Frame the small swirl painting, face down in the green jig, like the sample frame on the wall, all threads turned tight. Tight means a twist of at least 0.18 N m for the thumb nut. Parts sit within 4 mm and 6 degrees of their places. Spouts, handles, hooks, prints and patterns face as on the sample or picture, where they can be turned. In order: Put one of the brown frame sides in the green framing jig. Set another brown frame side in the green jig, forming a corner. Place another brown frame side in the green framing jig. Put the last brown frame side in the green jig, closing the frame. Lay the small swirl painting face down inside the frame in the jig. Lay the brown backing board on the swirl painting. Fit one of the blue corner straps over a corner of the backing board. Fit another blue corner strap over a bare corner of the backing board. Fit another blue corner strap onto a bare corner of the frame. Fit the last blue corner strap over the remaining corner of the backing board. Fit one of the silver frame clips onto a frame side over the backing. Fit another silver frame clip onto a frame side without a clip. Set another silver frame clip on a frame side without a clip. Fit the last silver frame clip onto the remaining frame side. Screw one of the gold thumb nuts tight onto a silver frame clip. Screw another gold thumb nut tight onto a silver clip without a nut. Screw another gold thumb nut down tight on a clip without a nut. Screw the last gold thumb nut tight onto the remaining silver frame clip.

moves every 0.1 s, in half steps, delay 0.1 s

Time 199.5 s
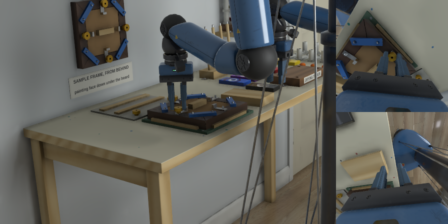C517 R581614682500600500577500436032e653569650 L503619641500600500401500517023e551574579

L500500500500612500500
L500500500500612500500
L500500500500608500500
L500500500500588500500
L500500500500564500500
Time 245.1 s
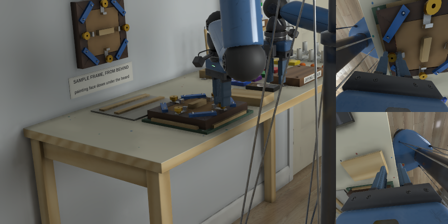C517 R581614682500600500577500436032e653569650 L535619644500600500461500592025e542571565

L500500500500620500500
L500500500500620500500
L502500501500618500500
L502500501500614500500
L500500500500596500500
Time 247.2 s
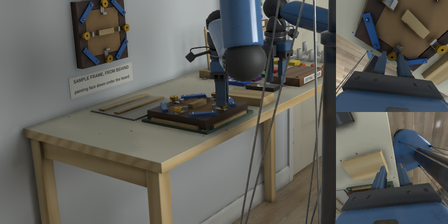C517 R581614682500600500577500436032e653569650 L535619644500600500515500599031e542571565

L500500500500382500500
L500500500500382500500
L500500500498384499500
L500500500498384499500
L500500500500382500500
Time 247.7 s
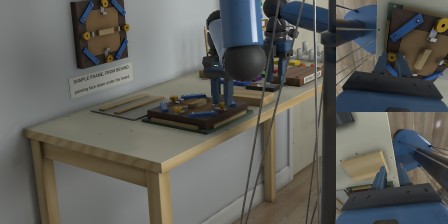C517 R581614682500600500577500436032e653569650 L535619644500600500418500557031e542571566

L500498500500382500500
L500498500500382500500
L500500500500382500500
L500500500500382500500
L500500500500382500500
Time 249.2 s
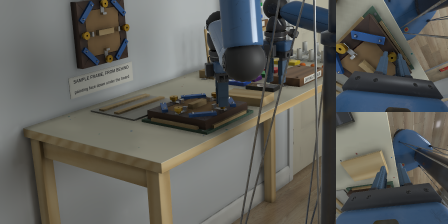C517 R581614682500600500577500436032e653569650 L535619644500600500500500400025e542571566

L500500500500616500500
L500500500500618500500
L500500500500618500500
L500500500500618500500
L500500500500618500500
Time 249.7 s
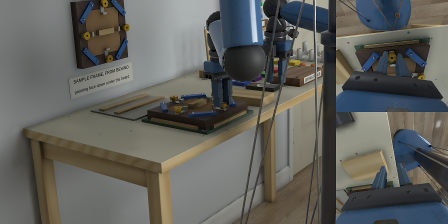C517 R581614682500600500577500436032e653569650 L535619645500600500411500454025e542571566

L500500500500618500500
L500500500500618500500
L500500500500618500500
L500500500500618500500
L500500500500618500500
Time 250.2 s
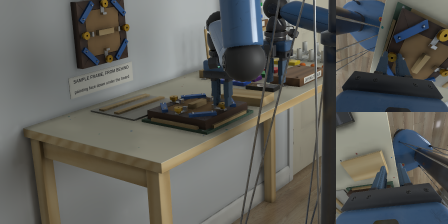C517 R581614682500600500577500436032e653569650 L535619645500600500420500560025e542571565

L500500500500616500500
L500500500500618500500
L500500500500618500500
L500500500500618500500
L500500500500618500500
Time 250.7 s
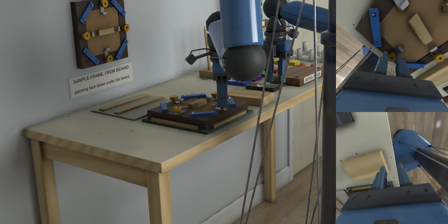C517 R581614682500600500577500436032e653569650 L535619644500600500519500598025e542571565

L500500500500616500500
L500500500500604500500
L500500500500586500510
L500500500500554500506
L500500500500522500500
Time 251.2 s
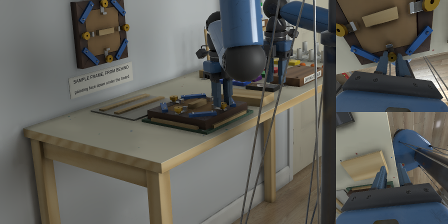C517 R581614682500600500577500436032e653569650 L535620644500600500593500537025e542571566

hold
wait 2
L500500500
hold
hold
L500496500500464500500
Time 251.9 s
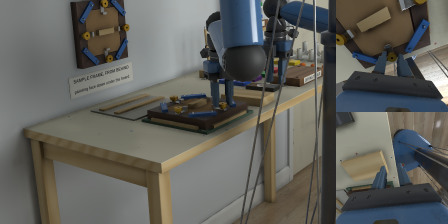C517 R581614682500600500577500436032e653569650 L535620644500600500596500527031e542571566

L500492500500424500500
L500494500500402500500
L500498500500390500500
L500500500500384500500
L500500500499382502500
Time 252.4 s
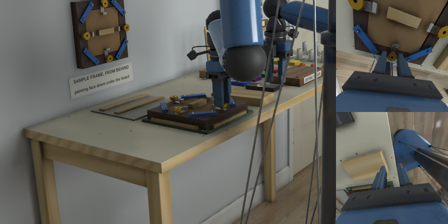C517 R581614682500600500577500436032e653569650 L535619644500600500547500588031e542571566

L500500500499382502500
L500500500500382500500
L500500500500382500500
L500500500500382500500
L500500500500382500500
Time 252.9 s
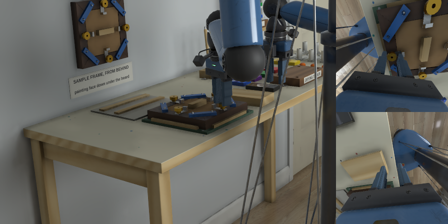C517 R581614682500600500577500436032e653569650 L535619645500600500441500581031e542571566

L501500498500382500500
L500498500500382500500
L500498500500382500500
L500500500500382500500
L500500500500384500500
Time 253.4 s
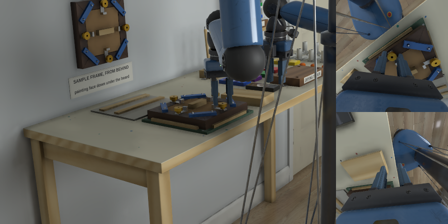C517 R581614682500600500577500436032e653569650 L535619644500600500402500481031e542571566

L500500500500384500500
L500500500500382500500
L500500500500382500500
L500500500500384500500
L500502500500396500500
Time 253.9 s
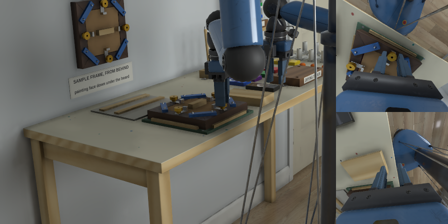C517 R581614682500600500577500436032e653569650 L535619644500600500473500404031e542571566

L500504500500414500483
L500502500500446500500
L500500500502484501500
L500500500502532501500
L501500498500572500500
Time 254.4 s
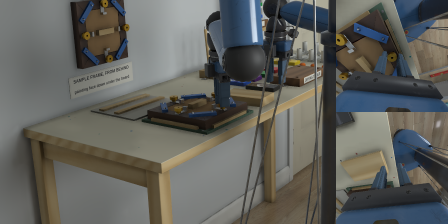C517 R581614682500600500577500436032e653569650 L535619644500600500522500402025e542571566

L500500500500598500500
L500500500500610500500
L500500500500616500500
L500500500500618500500
L500500500500618500500
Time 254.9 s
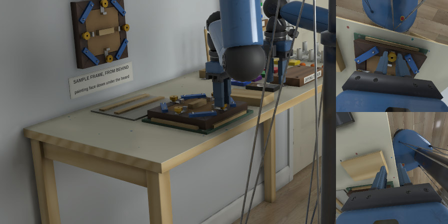C517 R581614682500600500577500436032e653569650 L535619644500600500431500427025e542571565

L500500500500618500500
L500500500500618500500
L500500500500618500500
L500500500500618500500
L500500500500618500500
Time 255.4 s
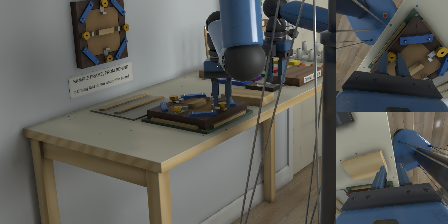C517 R581614682500600500577500436032e653569650 L535619644500600500405500530025e542571565

L500500500500618500500
L500500500500616500500
L500500500500616500500
L500500500500618500500
L500500500500618500500
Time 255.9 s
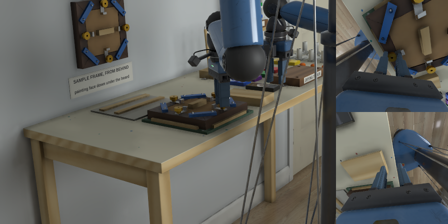C517 R581614682500600500577500436032e653569650 L535619644500600500485500599025e542571566

L500500500500618500500
L500500500500618500500
L500500500500616500500
L500502500500606500500
L500502500500588500510
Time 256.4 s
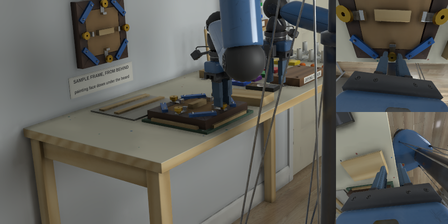C517 R581614682500600500577500436032e653569650 L535620644500600500582500558025e542571566

L500500500500552500506
L500500500500520500500
L500500500500506500500
hold
hold
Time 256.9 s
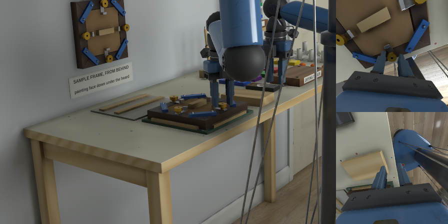C517 R581614682500600500577500436032e653569650 L535620644500600500596500527031e542571566

hold
hold
L500496500500464500500
L500494500500424500500
L500494500500400500500
L500498500500388500500
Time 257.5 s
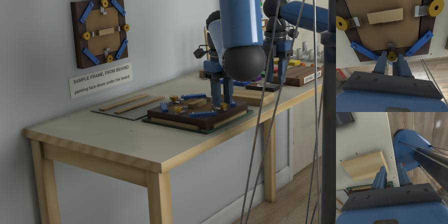C517 R581614682500600500577500436032e653569650 L535619644500600500580500561031e542571566

L500500500500384500500
L500500500500384500500
L500500500500382500500
L500500500500382500500
L500500500500382500500
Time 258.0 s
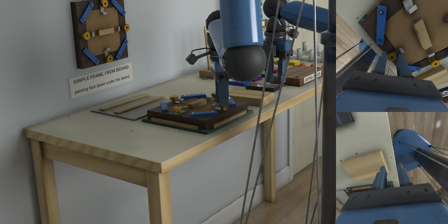C517 R581614682500600500577500436032e653569650 L535619644500600500481500598031e542571566

L500498500500382500500
L500498500500382500500
L500500500500382500500
L500500500500384500500
L500500500500384500500
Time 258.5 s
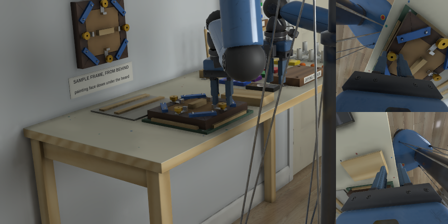C517 R581614682500600500577500436032e653569650 L535619644500600500403500526031e542571565

L500500500500382500500
L500500500500382500500
L500500500500382500500
L500500500500382500500
L500500500500382500500
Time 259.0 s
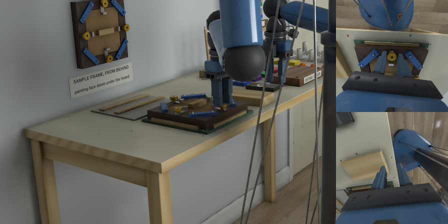C517 R581614682500600500577500436032e653569650 L535619644500600500435500424031e542571566

L500500500501384498500
L500502500501396498500
L501504498500414500483
L500502500500448500500
L500500500500484500500
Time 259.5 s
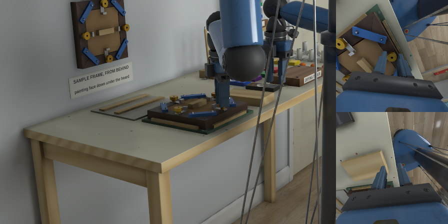C517 R581614682500600500577500436032e653569650 L535619644500600500522500403030e542571565

L500500500500524500500
L500500500500558500500
L500500500500588500500
L500500500500608500500
L500500500500616500500
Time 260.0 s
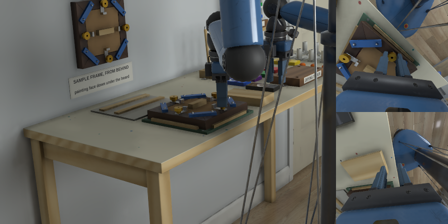C517 R581614682500600500577500436032e653569650 L535619644500600500475500403024e542571565

L500500500500616500500
L500500500500618500500
L500500500500618500500
L500500500500618500500
L500500500500618500500
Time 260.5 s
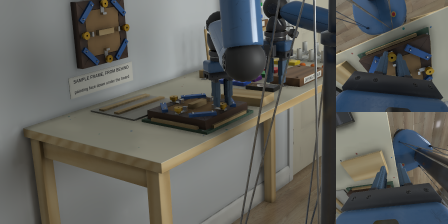C517 R581614682500600500577500436032e653569650 L535619644500600500402500479024e542571565

L500500500500618500500
L500500500500618500500
L500500500500618500500
L500500500500618500500
L500500500500618500500
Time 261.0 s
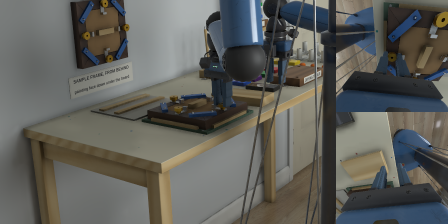C517 R581614682500600500577500436032e653569650 L535620644500600500439500579024e542571566

L500500500500618500500
L500500500500618500500
L500500500500614500500
L500500500500598500500
L500500500500574500500
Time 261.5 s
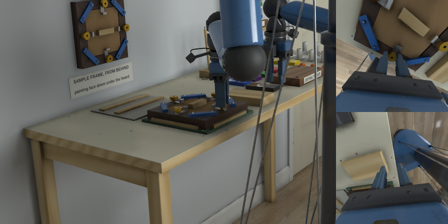C517 R581614682500600500577500436032e653569650 L535620644500600500542500591024e542571566

L500500500500542500500
hold
hold
hold
L500500500500512500500
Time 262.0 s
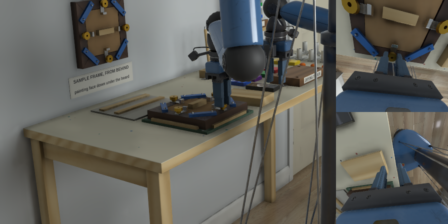C517 R581614682500600500577500436032e653569650 L535620644500600500564500577023e542571566

L500500500500520500500
L500500500500516500500
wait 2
L500500500500504500510
L500500500500502500508
hold
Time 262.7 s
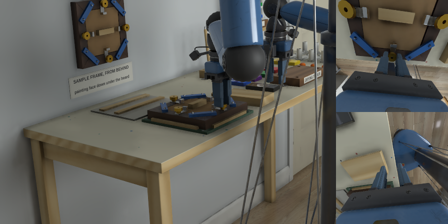C517 R581614682500600500577500436032e653569650 L535620644500600500570500571023e542571566

hold
hold
hold
hold
L500492500
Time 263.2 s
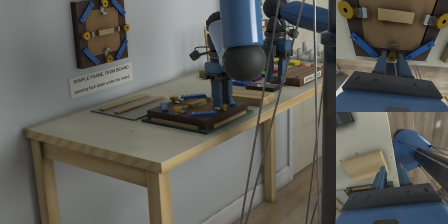C517 R581614682500600500577500436032e653569650 L535620644500600500571500571031e542571566

L497484497
L482482493500494500500
L462484483500486500500
L434488472500476500500
L411492463500468500500
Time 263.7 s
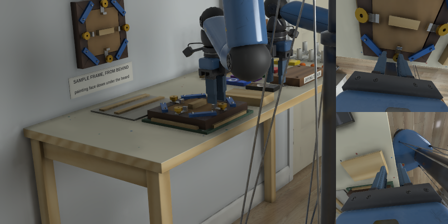C517 R581614682500600500577500436032e653569650 L529616642500600500565500576031e545571565

L396494458500464500500
L390496456499462502500
L389496455499460502500
L390496456499460502500
L403496459497466503500
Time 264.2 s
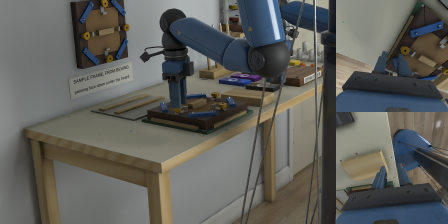C517 R581614682500600500577500436032e653569650 L501614630501600501535499594031e557572575

L421496466497474503500
L449498480499482502500
L475498489499490502500
L491498495
hold
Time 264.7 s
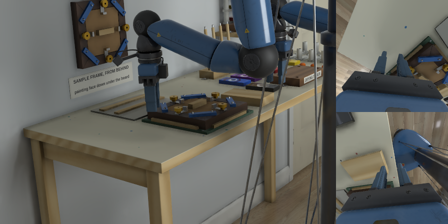C517 R581614682500600500577500436032e653569650 L486614624500600500517500599031e553574586

hold
hold
hold
hold
L500500500
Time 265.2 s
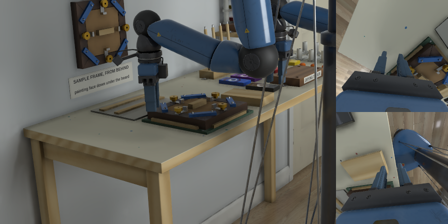C517 R581614682500600500577500436032e653569650 L485614624500600500517500599031e553574586

hold
hold
hold
hold
